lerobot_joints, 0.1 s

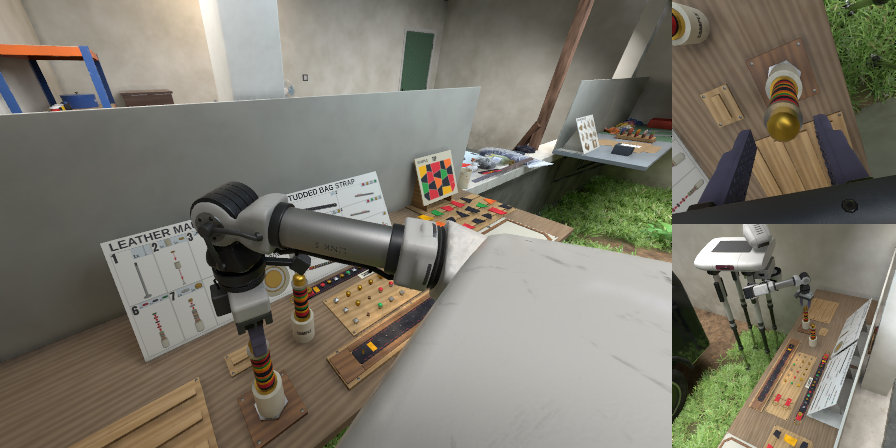R joints 107 111 -68 126 -60 94 137, 513 -210 1015, 0 0 -100, -92 40 0, 50. Torso joints 575. Base. Head -51 30. Camera 227 -70 1391, 55 -67 -50, -77 -63 0
{"j1.pos": 107.4, "j2.pos": 111.2, "j3.pos": -68.4, "j4.pos": 126.0, "j5.pos": -60.3, "j6.pos": 93.6, "j7.pos": 137.4, "grip.pos": 46, "t1.pos": 574.6, "forward.pos": 0.0, "left.pos": 0.0, "turn_left.pos": 0.0, "pan.pos": -50.7, "tilt.pos": 30.1}

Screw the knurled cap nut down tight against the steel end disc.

{"j1.pos": 108.6, "j2.pos": 111.1, "j3.pos": -61.1, "j4.pos": 126.0, "j5.pos": -55.7, "j6.pos": 98.7, "j7.pos": 139.3, "grip.pos": 46, "t1.pos": 575.1, "forward.pos": -0.2, "left.pos": 0.0, "turn_left.pos": 0.0, "pan.pos": -50.7, "tilt.pos": 30.1}
